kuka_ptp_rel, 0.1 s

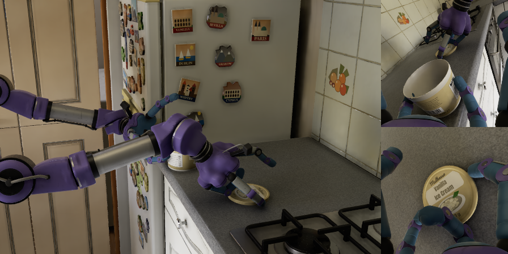R joints 45 24 57 40 -70 -166, 874 -535 979, 70 -10 -71, -70 11 -71, 54, tips 0 -100 179, 66 -1 179, 0 -26 113, -66 0 179. L joints 62 -20 12 108 -68 20, 780 -261 1048, 23 -97 -1, -92 -22 31, 195, tips 0 116 177, 139 0 161, 1 -108 178, -40 -1 179. Camera 161 -1419 1545, 49 81 -32, 86 -52 0

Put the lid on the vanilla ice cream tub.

R: GRIP(54.4)
R: SET_index({index_x -1.7, index_y 0.8, index_z -0.5})
R: SET_ring({ring_x 1.3, ring_y -0.3, ring_z 0.0})
L: GRIP(189.2)
